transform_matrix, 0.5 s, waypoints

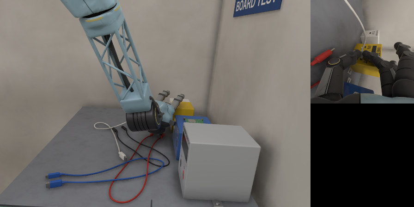R 954 -48 55, 74 59 -33, 35 8 93, 1, tips 0 -14 175, 30 95 176, 0 10 178, -30 99 175. Camera 413 -744 378, 55 79 -29, 83 -55 7
matrix: -0.572 0.351 0.742 0.954 0.807 0.078 0.585 -0.048 0.147 0.933 -0.328 0.055; gripper: 0.001; thumb: 0.000 -0.014 0.175; index: 0.030 0.095 0.176; middle: 0.000 0.010 0.178; ring: -0.030 0.099 0.175

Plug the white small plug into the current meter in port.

matrix: -0.571 0.352 0.742 0.953 0.808 0.078 0.584 -0.054 0.148 0.933 -0.328 0.054; gripper: 0.000; thumb: 0.000 -0.006 0.172; middle: 0.000 -0.003 0.172; ring: -0.030 0.098 0.175
